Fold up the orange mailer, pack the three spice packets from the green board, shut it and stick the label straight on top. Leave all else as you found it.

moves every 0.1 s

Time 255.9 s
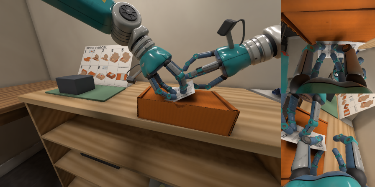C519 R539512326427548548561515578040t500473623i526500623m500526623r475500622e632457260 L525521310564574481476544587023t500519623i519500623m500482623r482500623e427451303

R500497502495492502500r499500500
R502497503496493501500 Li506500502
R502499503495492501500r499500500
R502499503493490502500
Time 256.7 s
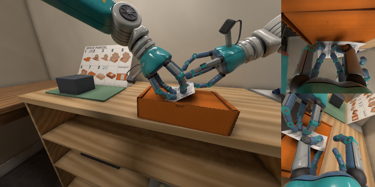C519 R539511327418549529545526585040t500473623i526500623m500526623r471500624e613435268 L525521310564574481476544587023t500519623i519500623m500482623r482500623e427451303

hold
Rr504500499
R501500499r501500500e503503500
R503500499r499500500e506505499 Lt500504502
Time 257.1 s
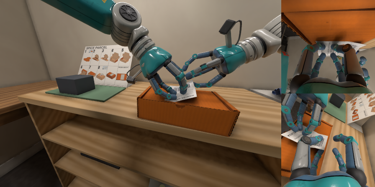C519 R540512327418550529546526585040t500473623i526500623m500526623r475500623e614435268 L525521310564574480476544587023t500519623i519500623m500482623r482500623e427452303

R505500500e506505498
R505500500e505504498
R505499499e504503498 Li505500502
R506498499e503501498
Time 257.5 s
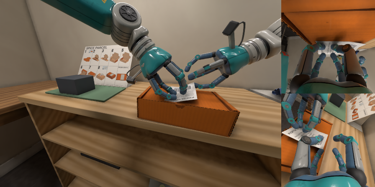C519 R542512327418550529546526585040t500473623i526500623m500526623r474500623e616437267 L525521310564574481476544586023t500518623i519500623m500482623r482500623e427451303

R504499499e501500499 Lt500504502
R502499500
hold
R500498500
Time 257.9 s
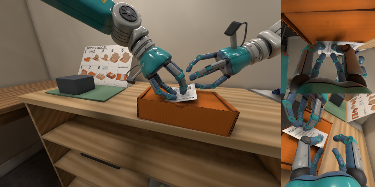C519 R543512327418550529546526585040t500473623i526500623m500526623r474500623e616437267 L525521310564574481476544586023t500518623i519500623m500482623r482500623e427451303

Lt500504501
hold
R504498500
R510497499 Li505500502
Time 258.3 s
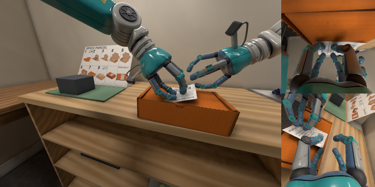C519 R544512327418550529546526585040t500473623i526500623m500526623r474500623e617437267 L525521310564574480476544586023t500518623i518500623m500482623r482500623e427452303

R516494499
R519493500
R514494500
Lt500503502
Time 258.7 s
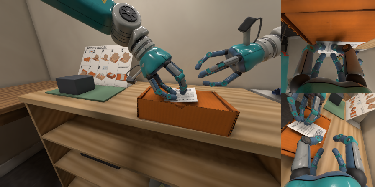C519 R550510327418550529546526585040t500473623i526500623m500526623r474500623e618435264 L525521310564574480476544586023t500518623i518500623m500482623r482500623e427452303

hold
hold
hold
Lt500504501
